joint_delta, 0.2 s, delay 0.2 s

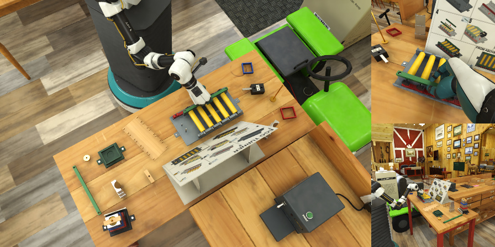R joints 36 10 102 11 -88 39, 612 -255 56, 20 39 -90, 88 -47 0, 2, tips 15 34 124, 16 58 126, 7 45 64, -10 43 57, -21 41 52. Torso joints 272. Base. Camera 816 -847 1315, -17 32 -93, 84 54 3

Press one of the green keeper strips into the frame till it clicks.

R499499501498500500501t500498500i500502500m500500500r500500500l500501500 B500500500
